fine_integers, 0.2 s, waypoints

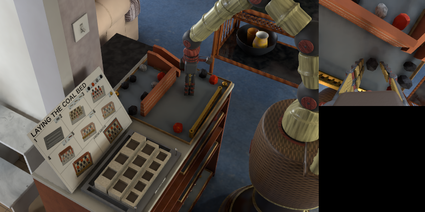R 532 -199 44, -1 1 -100, 27 -96 -1, 54. Base. Camera 297 1135 1369, 18 -65 -73, -96 -28 1
53154,-19891,4379,-31055,-4284,169,5360,0,0,0

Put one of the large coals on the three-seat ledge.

52984,-19902,3855,-31070,-4287,120,5360,11,-3,1
